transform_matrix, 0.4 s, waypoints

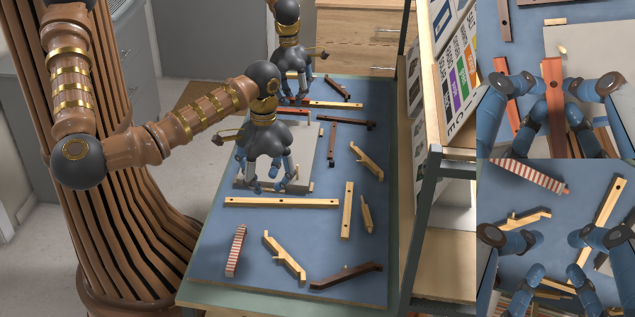R 550 -331 195, 0 0 -100, 34 94 0, 48, tips 0 -34 179, 34 0 179, 0 34 179, -34 0 179. L 547 163 133, 10 -12 -99, 65 -74 16, 26, tips 0 23 179, 26 -3 179, 2 -23 178, -27 1 178. Base. Camera 759 -1334 1052, -21 76 -61, 97 22 -5
right matrix: -0.941 0.337 0.003 0.550 0.337 0.941 -0.002 -0.331 -0.003 -0.001 -1.000 0.195; gripper: 0.048; thumb: 0.000 -0.034 0.179; index: 0.034 0.000 0.179; middle: 0.000 0.034 0.179; ring: -0.034 0.000 0.179
left matrix: 0.755 0.647 0.104 0.547 0.656 -0.745 -0.123 0.163 -0.002 0.161 -0.987 0.133; gripper: 0.026; thumb: 0.000 0.023 0.179; index: 0.026 -0.003 0.179; middle: 0.002 -0.023 0.178; ring: -0.027 0.001 0.178
base: 0.000 0.000 0.000

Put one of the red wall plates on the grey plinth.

right thumb: 0.000 -0.034 0.178
left matrix: 0.755 0.649 0.093 0.566 0.654 -0.755 -0.045 0.163 0.041 0.095 -0.995 0.132; gripper: 0.011; thumb: 0.001 0.015 0.175; index: 0.018 0.004 0.175; middle: -0.005 -0.014 0.174; ring: -0.022 -0.004 0.176
